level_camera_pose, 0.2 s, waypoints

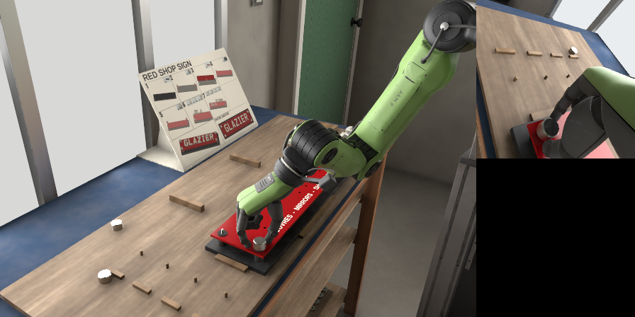R 42 511 655, 0 100 0, -98 0 -18, 15, tips 13 25 124, 18 67 125, 7 44 72, -10 42 64. Base. Camera 579, 0 45 89, 100 -1 0
R511628414500600500402500482015t500500500i500500500m500500500r500500500 B500500500

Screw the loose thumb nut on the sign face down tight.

R511628414500600500402500483008t486506500i513494500m500500499r500500499
